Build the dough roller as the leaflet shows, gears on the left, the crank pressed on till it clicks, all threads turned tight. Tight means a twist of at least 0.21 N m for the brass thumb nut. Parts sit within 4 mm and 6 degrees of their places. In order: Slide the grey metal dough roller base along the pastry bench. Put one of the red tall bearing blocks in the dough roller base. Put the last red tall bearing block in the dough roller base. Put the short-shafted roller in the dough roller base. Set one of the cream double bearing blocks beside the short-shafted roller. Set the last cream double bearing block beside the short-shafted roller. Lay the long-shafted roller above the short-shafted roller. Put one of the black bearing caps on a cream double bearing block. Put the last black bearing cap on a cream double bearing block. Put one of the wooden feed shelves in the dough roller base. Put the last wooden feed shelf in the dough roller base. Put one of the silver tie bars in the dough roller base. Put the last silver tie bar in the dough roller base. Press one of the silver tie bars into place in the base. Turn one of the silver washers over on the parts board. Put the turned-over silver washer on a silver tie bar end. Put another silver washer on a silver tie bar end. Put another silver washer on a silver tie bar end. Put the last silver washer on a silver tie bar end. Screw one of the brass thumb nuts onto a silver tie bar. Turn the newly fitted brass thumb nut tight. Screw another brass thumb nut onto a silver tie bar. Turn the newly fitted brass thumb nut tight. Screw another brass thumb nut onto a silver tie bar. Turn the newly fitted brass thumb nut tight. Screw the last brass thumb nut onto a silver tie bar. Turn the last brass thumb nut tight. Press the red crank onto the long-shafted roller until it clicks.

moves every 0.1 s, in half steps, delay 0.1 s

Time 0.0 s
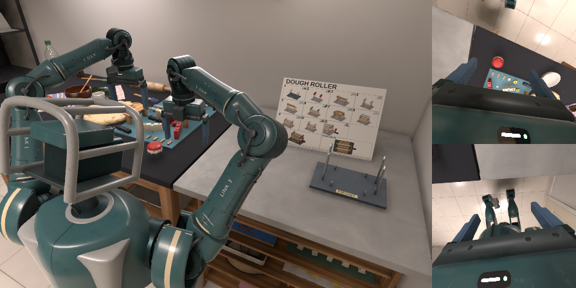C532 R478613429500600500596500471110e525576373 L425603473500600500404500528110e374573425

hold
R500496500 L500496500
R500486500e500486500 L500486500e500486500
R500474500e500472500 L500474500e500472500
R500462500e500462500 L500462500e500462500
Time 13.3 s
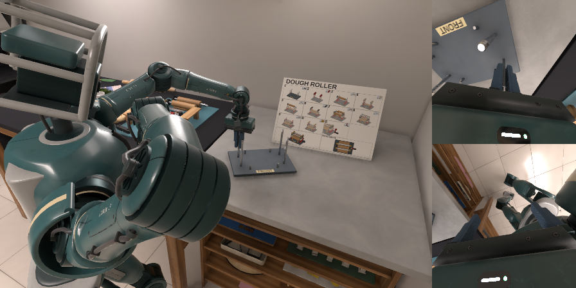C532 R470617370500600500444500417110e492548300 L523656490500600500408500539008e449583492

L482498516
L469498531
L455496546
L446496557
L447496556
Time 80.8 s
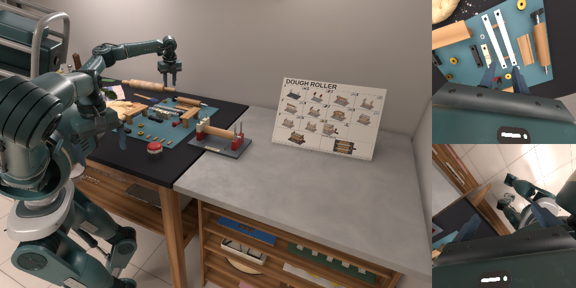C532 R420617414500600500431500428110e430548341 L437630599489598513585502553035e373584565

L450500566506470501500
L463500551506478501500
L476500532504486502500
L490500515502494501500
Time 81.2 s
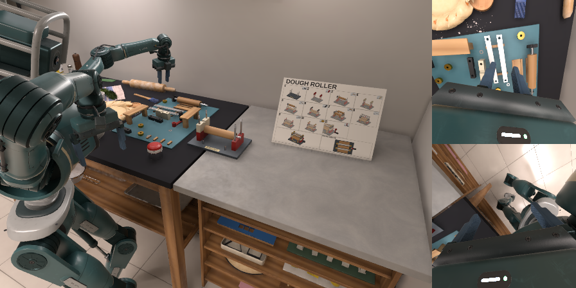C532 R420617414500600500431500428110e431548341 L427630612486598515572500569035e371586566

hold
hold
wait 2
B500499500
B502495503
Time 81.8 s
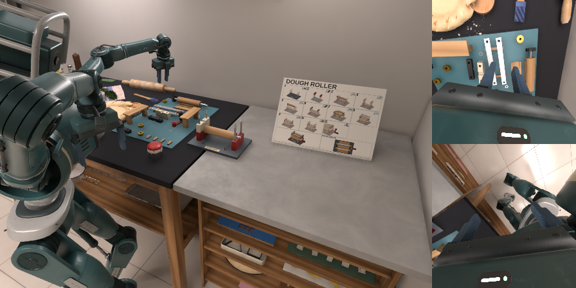C532 R420617414500600500431500428110e430548341 L426630613485598515571500570035e371586566

B506487507
B509481510
B509480511
B506485508
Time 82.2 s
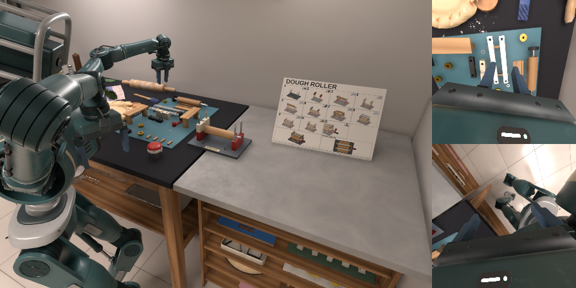C532 R425617410500600500432500426110e435547339 L427630609485598514570500572035e372586562

B503493504
B503493504
B506487508
B508481511
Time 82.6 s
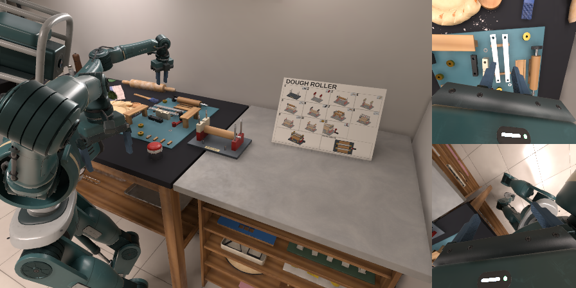C532 R427617408500600500434500425110e440548336 L426630607485598514568500573035e372586558

B508481510
B505487506
B503494503
B503492505
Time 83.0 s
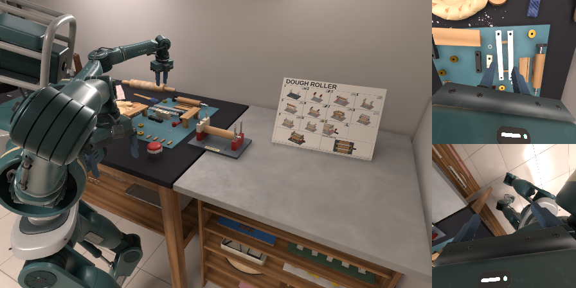C532 R433617403500600500436500424110e448548331 L426629601484598514566500575035e374586552

B506486509
B509481511
B509482510
B505489506
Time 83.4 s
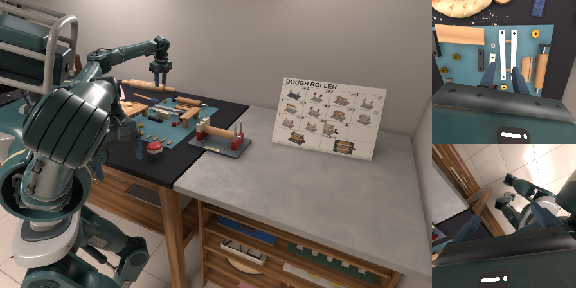C532 R438617400500600500438500422110e453548329 L426630598484598513564500576035e374586547

B503494503
B505491505
B508484510
B510481512
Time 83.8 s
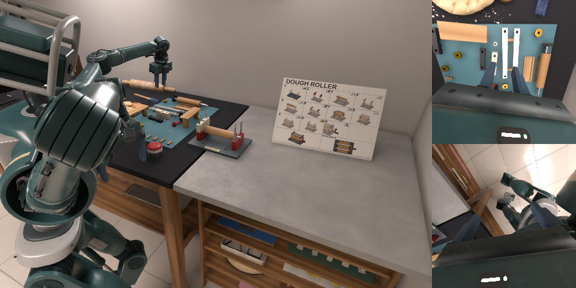C532 R441617398501600500439500421110e458548326 L426630596484598513563500578035e376586544

B508485509
B505493504
B504494504
B508488508
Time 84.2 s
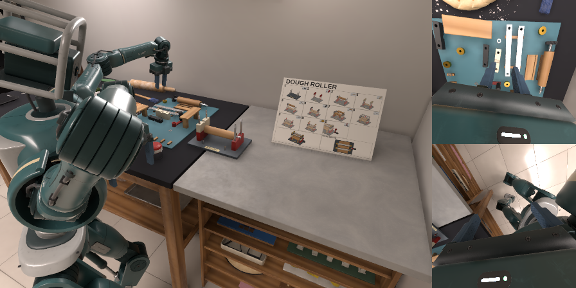C532 R446617395500600500441500419110e466548324 L427630592484598513561500579035e378586539

B511482511
B511483510
B507490506
B504494504
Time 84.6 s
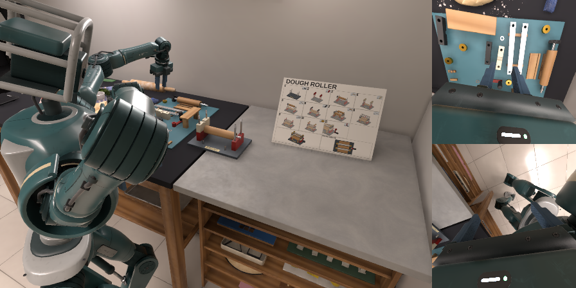C532 R453617391500600500443500418110e474548322 L428629588483598512559500581035e380586534

B507491507
B512485511
B513483512
B509488508
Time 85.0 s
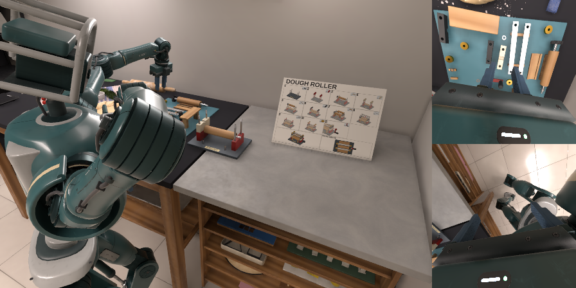C532 R458617390500600500445500416110e480547321 L428630586483598512557500582035e382586531

hold
hold
hold
hold
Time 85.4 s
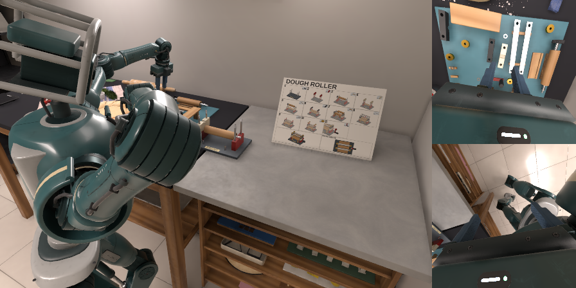C532 R460617390500600500446500416110e485548320 L429630585483598512556500583035e383586529

hold
hold
hold
L494524503
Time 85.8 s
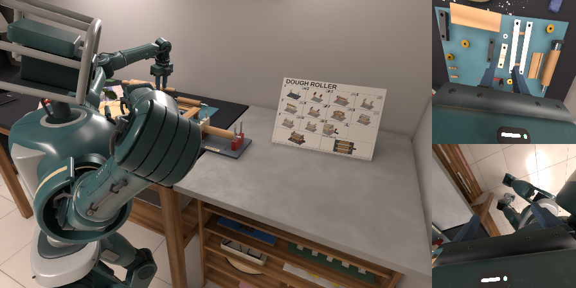C532 R460617390500600500446500416110e485548320 L429630585483598512556500583035e383586529

L488550505
L488566505
L495572502
L500574500
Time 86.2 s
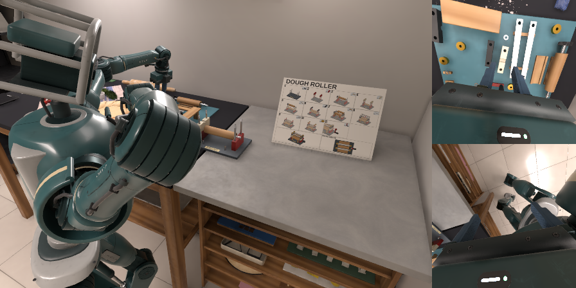C532 R460617390500600500446500416110e485548320 L427641586483598512556500583035e381589529

L501572498
L501570498
L500564500e499524502
L499552502e503524504
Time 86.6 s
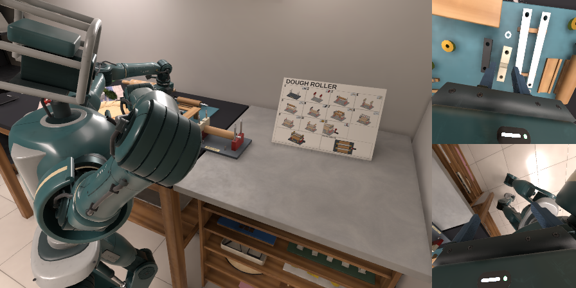C532 R460617390500600500446500416110e485548320 L427656586482598512556500583035e381593530

L501538503
L502528501
L501524498
L500514500
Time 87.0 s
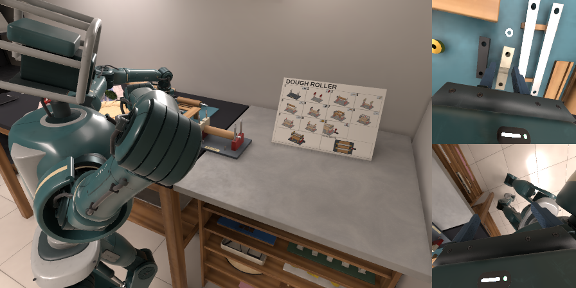C532 R460617390500600500446500416110e485547320 L427664586483598512556500583035e381597530

hold
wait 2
L500500500500500500465
hold
hold
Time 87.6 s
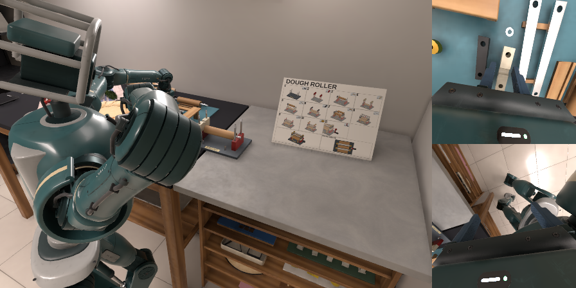C532 R460617390500600500446500416110e485547320 L427665586483598512556500583031e382597530

hold
hold
hold
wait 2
L500478500
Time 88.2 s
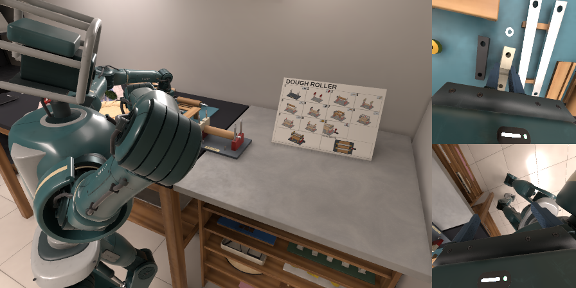C532 R460617390500600500446500416110e485547320 L427665586483598512556500583020e382597530

L498454499
L501436498
L500422500
L500408500
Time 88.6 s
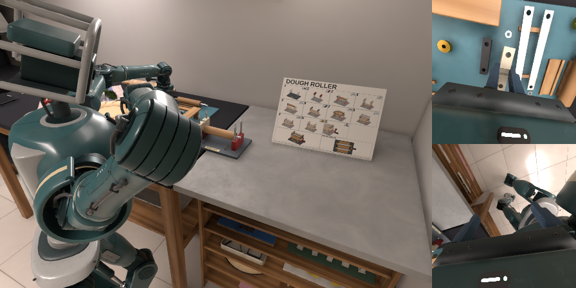C532 R460617390500600500446500416110e485547320 L427655586483598512556500583020e380596530

L501398498
L508396493500504500500
L519404485499508502500
L543428467499518502500e521466495
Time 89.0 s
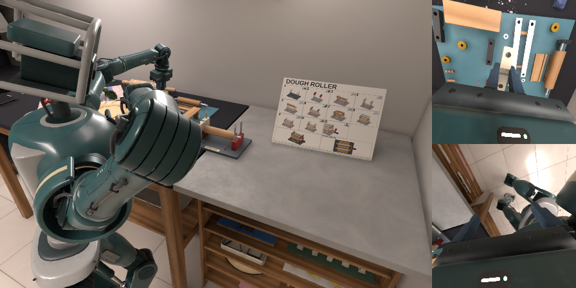C532 R460617390500600500446500416110e485547320 L428633585484598512558500581020e381592530

L565456447500528500500
L577478437502532501500
L583494436500534500500
L584500434500534500500
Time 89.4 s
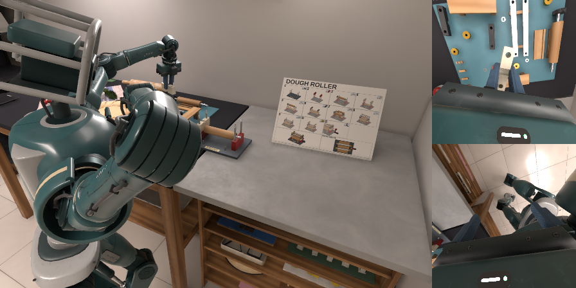C532 R460617389500600500446500416110e485548320 L442625574485598516573500568020e385586529

L585500432500536500500
L585500432498534499500
L584500434498534499500
L585500435500536500500
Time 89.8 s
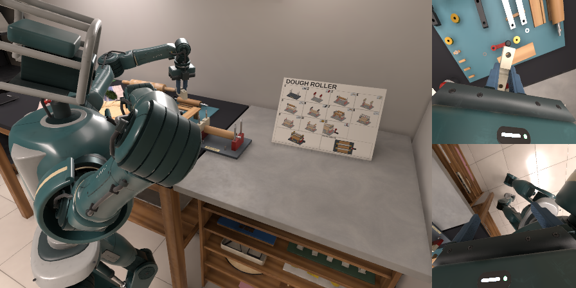C532 R460617390500600500446500416110e485548320 L461625559490598518588500547020e393584529

L586500433500536500500e557480488
L584500434500534500500e556480485
L582498433499534497500e559486484
L584500434498534499500e562488479
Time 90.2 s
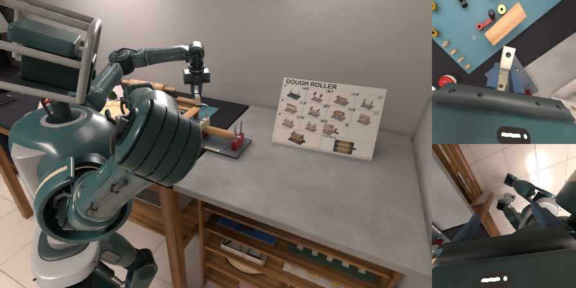C532 R460617390500600500446500416110e485547320 L479625544495598521598501521020e406580526

L585500432500534500500
L585500432500536500500
L585498432501536498500
L582500433501534498500
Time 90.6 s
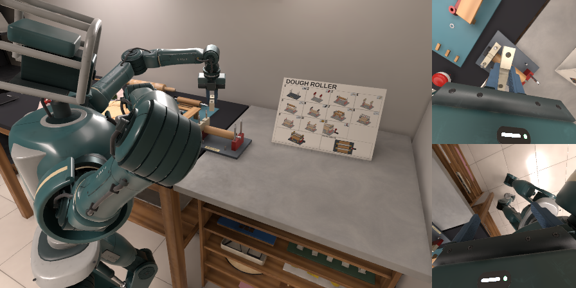C532 R461617390500600500446500416110e485548320 L497625529500598521600501495020e420578520

L584500434500534500500
L584500434500534500500
L581500435501534498500
L574502440499532497500
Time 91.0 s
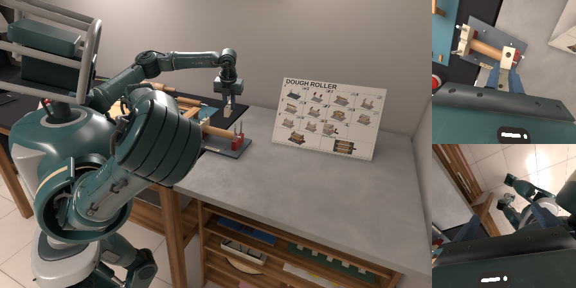C532 R461617390500600500446500416110e485548320 L516625515506598520595501469020e436578511

L562506449498526499500
L537518470500516500500
L515524490
L502518501
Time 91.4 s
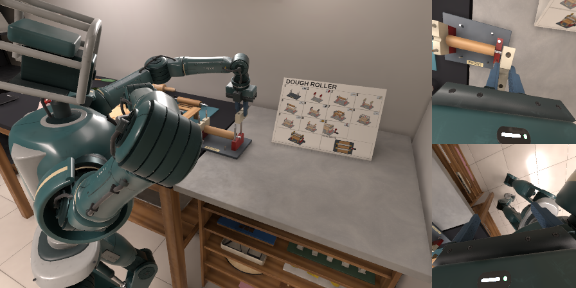C532 R461617389500600500446500416110e485548320 L527628506509598519589500454020e447580502

hold
hold
hold
L492504519
L485508535
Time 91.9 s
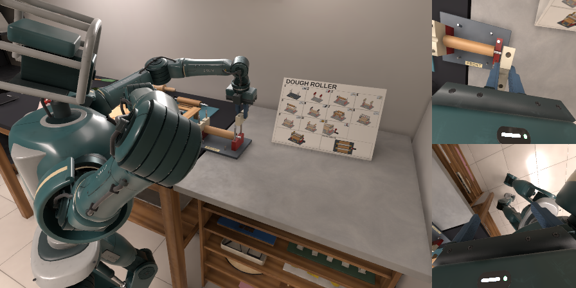C532 R460617390500600500446500416110e485548320 L527630506509598519589500454020e447581502

L485510535
L489508524
L494504511
hold
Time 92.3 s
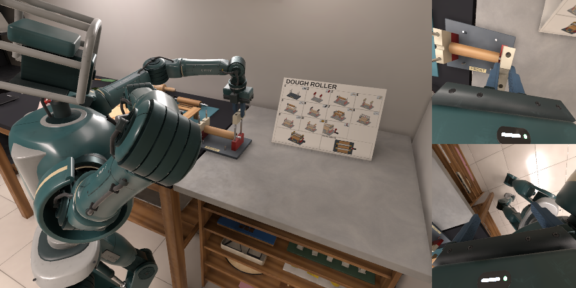C532 R460617390500600500446500416110e485548320 L524631512509598518589500454020e444582506

hold
L500504500497500501500
L500510500
L500512500
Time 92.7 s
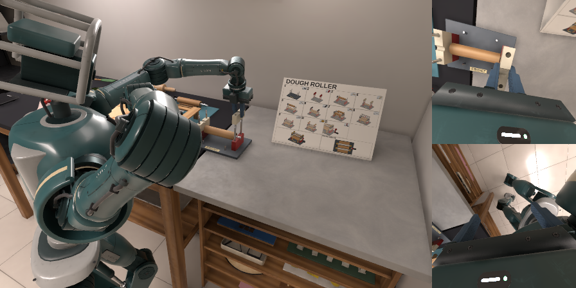C532 R460617390500600500446500416110e485548320 L524632513509598517589500454020e444582506

L500510500
L500506500
hold
hold
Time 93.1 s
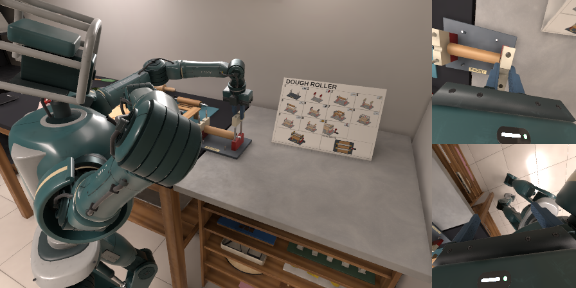C532 R460617390500600500446500416110e485548320 L524634513509598517589500454020e444584506

hold
L500506500
L500514500
L500518500
L500514500
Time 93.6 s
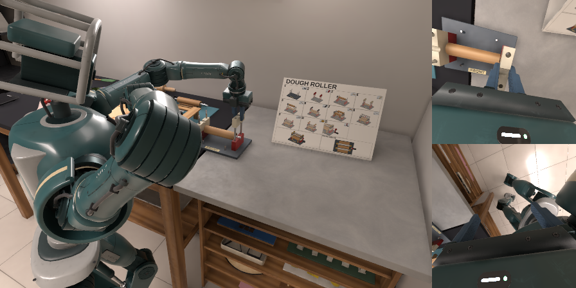C532 R460617390500600500446500416110e485548320 L524636513509598517589500454020e444584507

L500508500
hold
L500508500
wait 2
L503506499
L503504499
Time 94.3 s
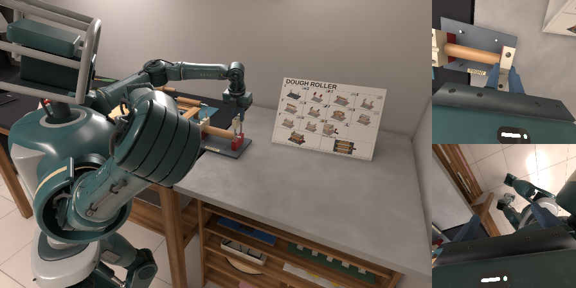C532 R460617389500600500446500416110e485548320 L524637513510598518589500455020e443585507

hold
L501498503
hold
L498498504
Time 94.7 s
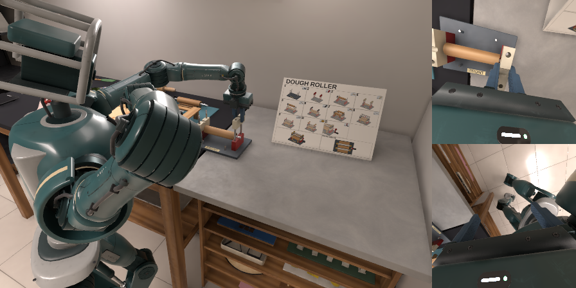C532 R460617390500600500446500416110e485548320 L524637513509598517589500454020e444585506

L496498503
hold
L498500499
L497500496
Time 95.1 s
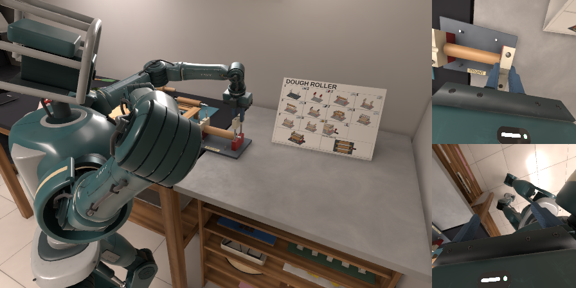C532 R461617390500600500446500416110e485548320 L524637513509598517589499454020e443585507

L499500497
L501498498
L503498499
L504500500
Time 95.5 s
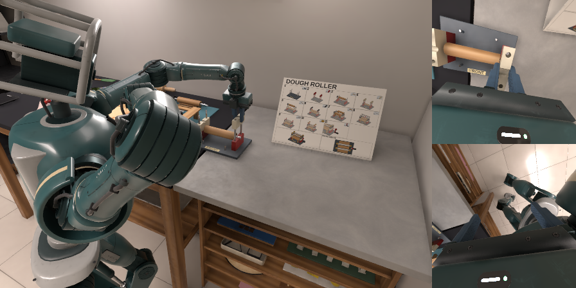C532 R460617390500600500446500416110e485548320 L524637513509598517589500454020e444585507

L504500502
L501500503
L499500502
L497500501
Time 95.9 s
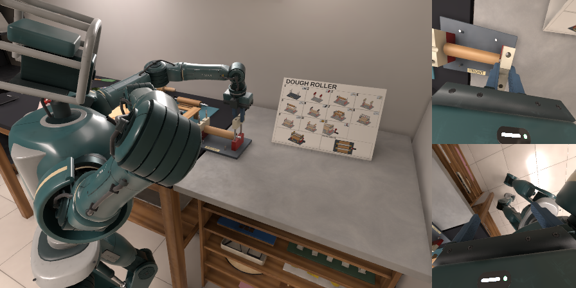C532 R460617390500600500446500416110e485548320 L524637513509598517589500454020e444585506

L497502501
hold
L500502500
hold
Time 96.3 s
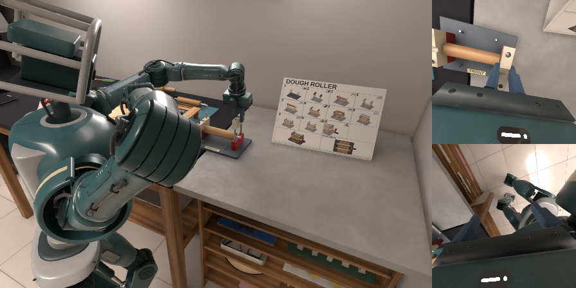C532 R460617390500600500446500416110e485548320 L524637513509598517589500454020e444585507

hold
hold
L500522500
L500542500
L500552500
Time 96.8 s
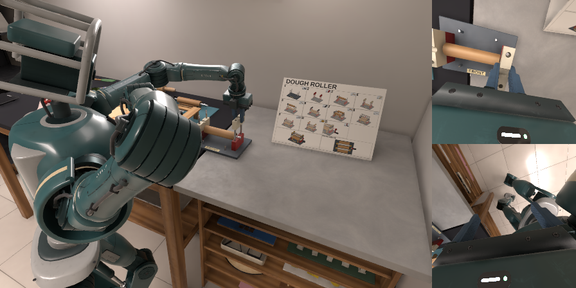C532 R460617389500600500446500416110e485548320 L524639513509598517589500454020e444586507

L500548500
L500536500
L500526500e503504499
L500520500
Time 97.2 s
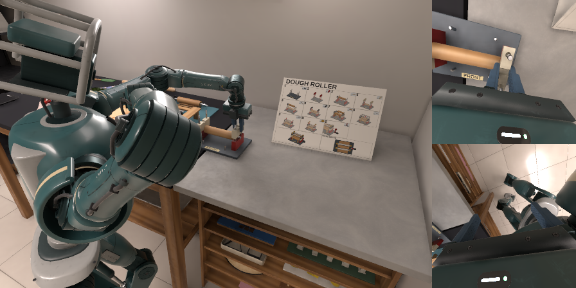C532 R460617390500600500446500416110e485548320 L524650513509598517589500454020e444590508

L500514500
L500510500
hold
hold
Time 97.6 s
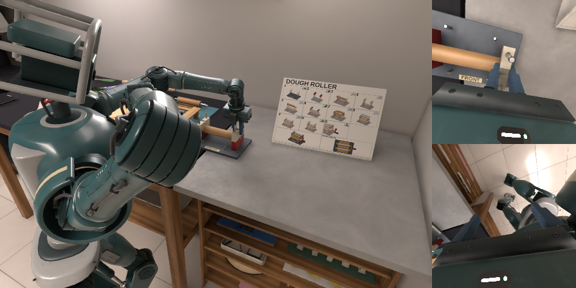C532 R460617390500600500446500416110e485548320 L524653513509598518589500455020e444591508

L500502500499500502515
hold
hold
hold
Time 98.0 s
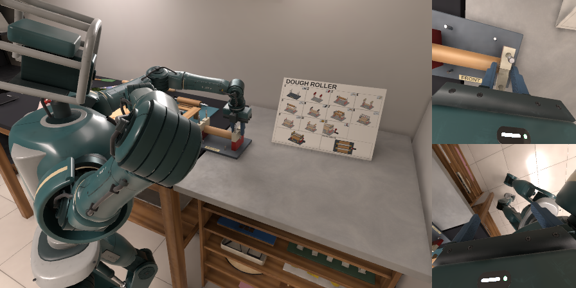C532 R461617390500600500446500416110e485548320 L524653513509598518589500455034e444591508

hold
hold
L500480500
L500454500
L500430500
